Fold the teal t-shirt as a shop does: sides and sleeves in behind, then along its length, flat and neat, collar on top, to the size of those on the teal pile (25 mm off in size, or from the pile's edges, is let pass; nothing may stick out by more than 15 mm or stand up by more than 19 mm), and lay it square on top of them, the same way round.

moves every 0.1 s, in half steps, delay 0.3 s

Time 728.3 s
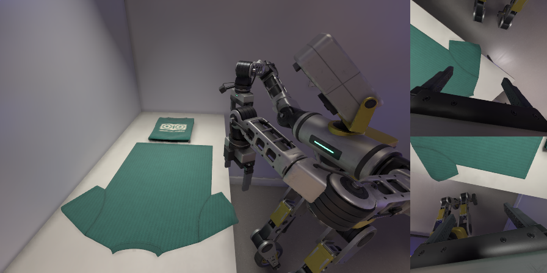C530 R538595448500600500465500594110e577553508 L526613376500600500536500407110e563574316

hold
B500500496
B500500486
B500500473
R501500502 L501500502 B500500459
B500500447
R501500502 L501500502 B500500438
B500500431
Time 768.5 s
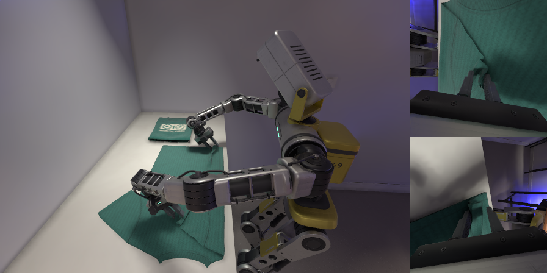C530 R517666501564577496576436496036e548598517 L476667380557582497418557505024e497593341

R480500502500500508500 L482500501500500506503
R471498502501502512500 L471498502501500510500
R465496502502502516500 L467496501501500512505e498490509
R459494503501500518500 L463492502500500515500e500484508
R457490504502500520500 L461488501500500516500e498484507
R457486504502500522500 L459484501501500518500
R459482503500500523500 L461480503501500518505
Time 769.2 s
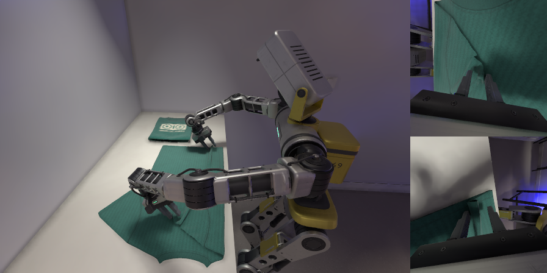C530 R509666502555584496584445495040e547597516 L469666380549587497413549505030e497592343

R461478503500500523500 L464476504501500518500
R463474502502500520500 L469474500500500516503
R469474502501500518500 L473472501502500514500
R476476503500500516500 L478474502502500514500
R482478501502500514500 L482476501501500512500
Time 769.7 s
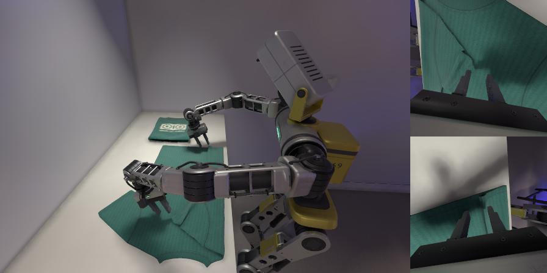C530 R500661503538592497592462494040e548593517 L460662381536593497407536506038e497587343

R485482500501500510500 L487482499500500508500
R492490500500500506500 L494490500
L498496501501500502503
L501500502500500500500
hold
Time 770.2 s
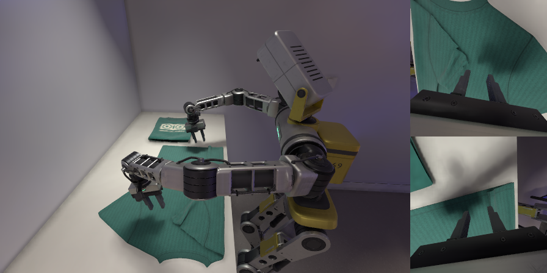C530 R494655503526596498596474494040e549590519 L455655381526597498404526506038e497583341

hold
L500500500
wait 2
B504500500
B512500500
B519500500
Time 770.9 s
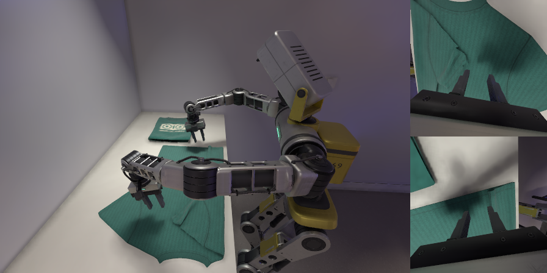C530 R494655503526597498596474494040e549590519 L455655381526597498404526506041e497583341

B518500500
hold
hold
B500500500
B502500500
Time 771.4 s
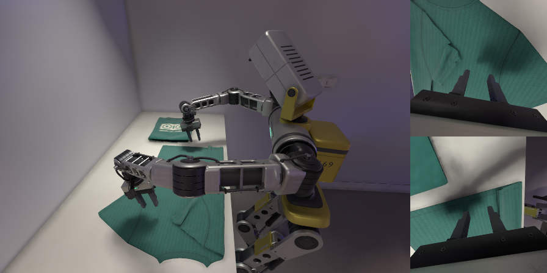C530 R487656505526597498596474494040e543590520 L448656383526596498404526506041e490583343

B504500500
B504500500
B505500500
B506500500
B507500500
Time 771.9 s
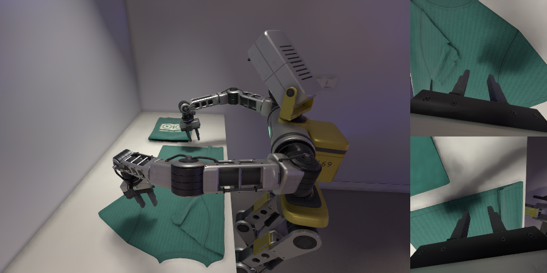C530 R486655505526597498596474494040e542590521 L447655383526597498404526506041e489583343

B508500500
B509500500
B509500500
B509500500
B510500500
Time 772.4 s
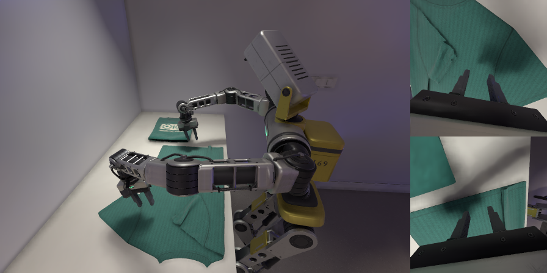C530 R482655506526597498596474494040e538590522 L443655384526597498404526506041e486583344

B510500500
B510500500
B511500501
B511500501
B511500500
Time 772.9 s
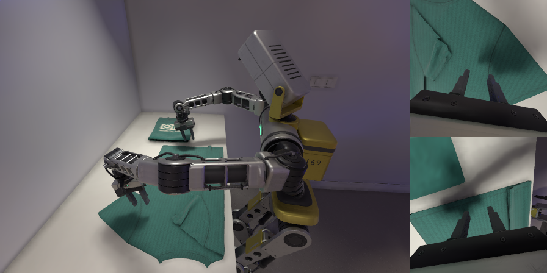C530 R477655507526597498596474494040e533590523 L438655385526597498404526506041e480583345

B511500500
B511500500
B510500500
B510500500
B510500500
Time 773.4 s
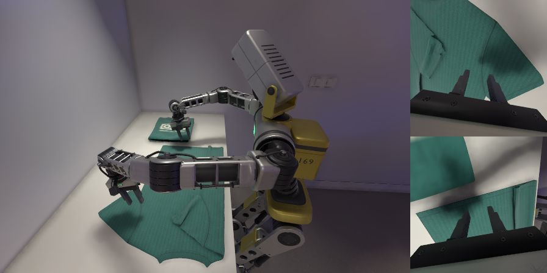C530 R471655508526597498596474494040e527590524 L433655386526597498404526506041e475583346

B510500500
B509500500
B508500500
B507500500
B507500500
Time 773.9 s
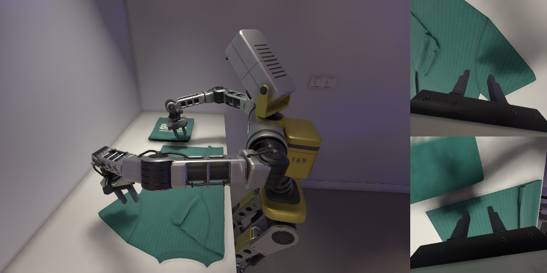C530 R466655510526597498596474494040e522590525 L427655387526597498404526506041e470583347

B507500500
B506500500
B504500500
B503500500
B503500500
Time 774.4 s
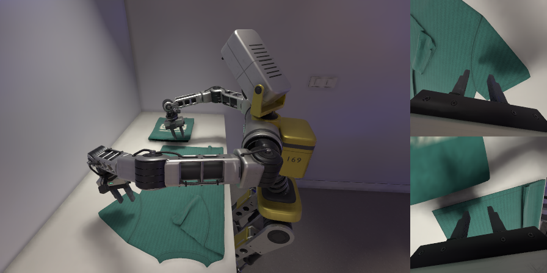C530 R462655510526597498596474494040e518590526 L424655388526597498404526506041e466583348

hold
hold
hold
hold
hold
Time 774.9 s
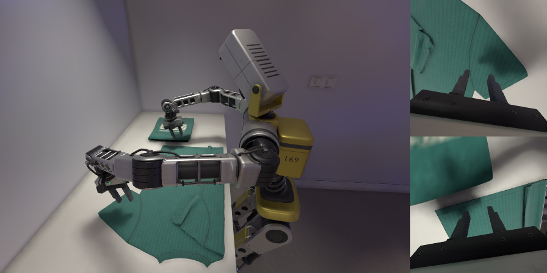C530 R462655510526597498596474494040e517590526 L423655388526597498404526506041e465583348

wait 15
R489502499501500502496 L489502499501500502495
R480504495501500504500 L478502496501500504500
R471506494500500506500 L467506495500500506500
R465506493500500508500 L461508494500500508500
R461510494500500508500 L459510495501500510500
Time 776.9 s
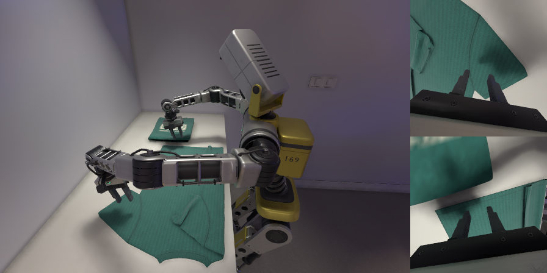C530 R460655510525597498597475494036e516591525 L421655388525597499403525506036e465584349

R460514492501500510500 L457514494501500510500
R461518494501500512500 L457518495499500511500
R463522494501500512500 L460522497499500513500
R467524495501500512500 L463522496501500512500
R472526495501500512500 L469526494501500512500
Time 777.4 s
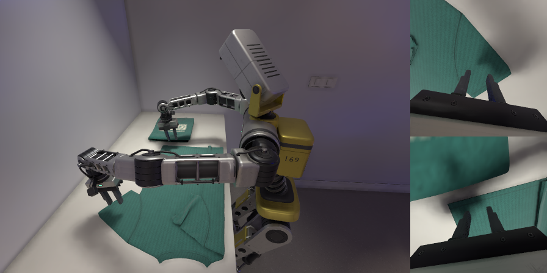C530 R449659508516599499598484494036e511592521 L410659386517599499402517506036e464589357

R478528496501500512500 L474528497501500512500
R482530497501500510500 L481528499499500513500
R487528499501500510500 L487526499501500510500
R492524500501500510500 L491526498500500508500
R496522501500500508500 L494522500500500506500
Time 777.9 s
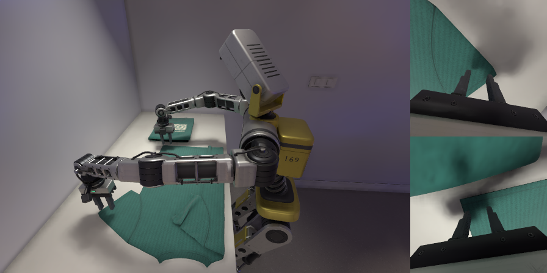C530 R442666507506600500600494494036e509596518 L402666386506600500400506506036e464594360

R498518499 L496516501500500506500
R499510498501500502500 L500510500
L499504498
hold
hold
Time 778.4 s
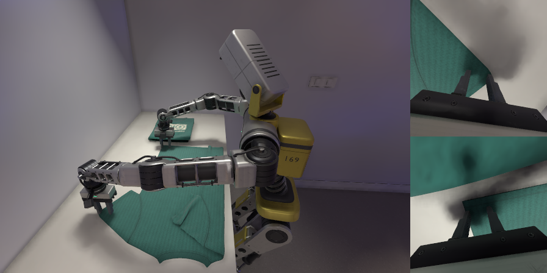C530 R441671507501600500600499494036e510598519 L401671386500600500400500506036e464596358

hold
R500502500 L500502500
R500506500 L500506500
R500508500 L500508500
R500508500 L500506500
R500508500 L500506500
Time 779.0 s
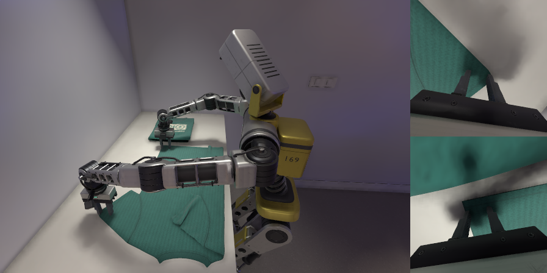C530 R441672507500600500600500494036e510599519 L400671385500600500400500506036e464596359

R500510500
R500508500
L500506500
hold
R500508500500500500495 L502506499500500500495
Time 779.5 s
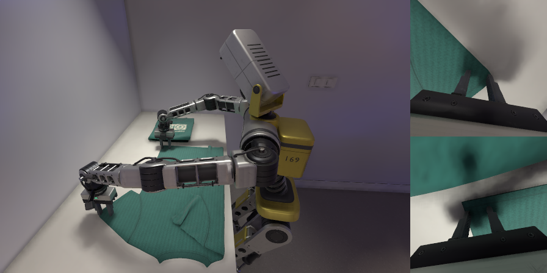C530 R441672507500600500600500494036e510599518 L400672385500600500400500506036e464597359

R502508499
R504506501500500500494 L504506499500500500495
R506508500 L506506500
R506508500500500500496 L508506500499500498495
R508508500 L508506500
R508508500500500500495 L506508498499500498495
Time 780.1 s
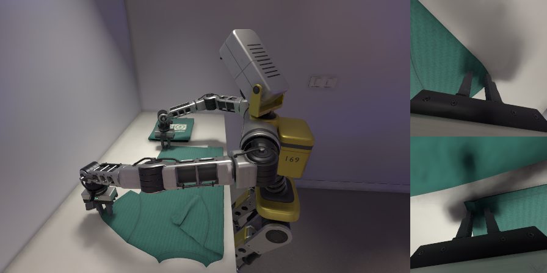C530 R442672507500600500600500494022e510599519 L401672385499600500400499506021e464596357

R509508502 L508508498
R509508502500500500495 L508508500500500500495
R509508502 L508508500
R508510500499500498497 L508508500499500498496
R508508500 L508508498
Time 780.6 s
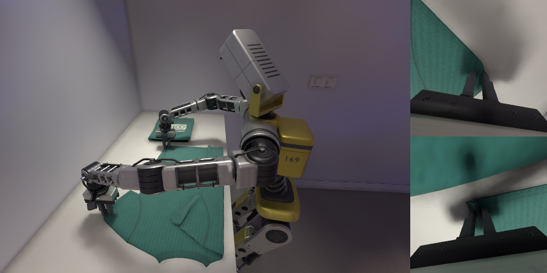C530 R443672507499600500600501494012e512599521 L403672385499600500400499506012e464595355

R508508500499500498495 L508508498499500498495
hold
R504510501 L504508499
R504510501 L504508499
hold
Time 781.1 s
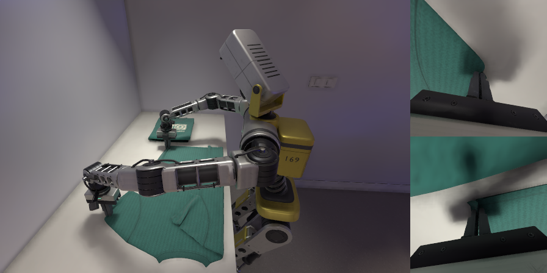C530 R444672507500600500600500494004e513599522 L404672385500600500400500506002e464594353

R504508501
hold
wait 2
R504504501502500499500 L506496500498502501500
R504498501502500501500 L510482499499502502500
R504492501501500504500 L508468500499500504500
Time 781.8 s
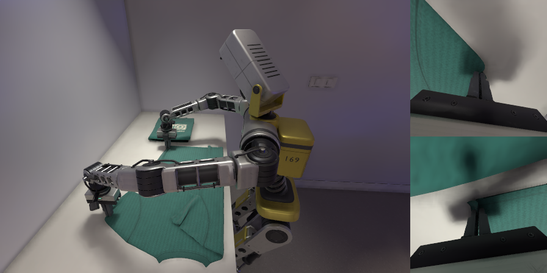C530 R445672507499600500600500494004e513598522 L404672385500600500400500506002e464594353

R504488501500500506500 L508460500500500506500
R504484501500500508500 L512456499500500506500
R504482499500500508500 L514452498502500508500
R506480498500500508500 L518448499502500508500
R508480500500500508500 L523446500500500508500e513454465
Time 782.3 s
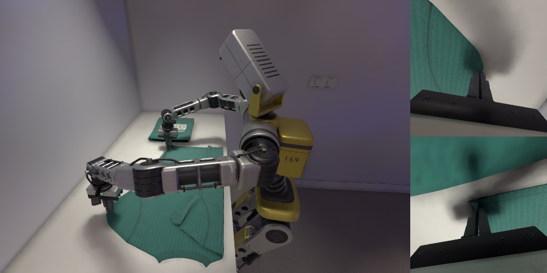C530 R446670507495600501600505494004e516597525 L407664385495600499400495506002e465587345

R509482502501500510500 L531444500501500510500
R510482499501500512500 L537444498501500510500
R514480498501500512500 L540446495501500510500
R516480500499500511500 L545448498501500510500
R516482500499500511500 L549452499501500510500
